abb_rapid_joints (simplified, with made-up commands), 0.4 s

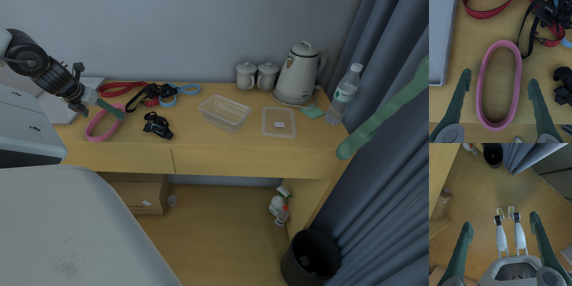R joints 169 0 -95 95 -79 47 -172, 432 22 355, 0 0 -100, 0 -100 0, 124. L joints 75 115 -80 105 -29 -8 125, 343 824 44, 38 32 -87, 64 -77 0, 124. Torso joints 387. Camera 193 61 540, 49 53 -69, 74 -68 0
T_ROB_R: MoveAbsJ [169.5,0.4,-95.0,95.5,-79.4,46.7,-172.3], v10, fine, tool0;
T_ROB_R: g_MoveTo 124.0;
T_ROB_L: MoveAbsJ [74.7,115.1,-79.5,105.1,-28.7,-7.9,125.2], v10, fine, tool0;
T_ROB_L: g_MoveTo 124.0;
Set_torso [386.7];

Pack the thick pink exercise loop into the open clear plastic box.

T_ROB_L: MoveAbsJ [74.4,113.6,-80.3,103.5,-27.7,-7.9,124.7], v30, fine, tool0;
T_ROB_L: g_MoveTo 84.0;
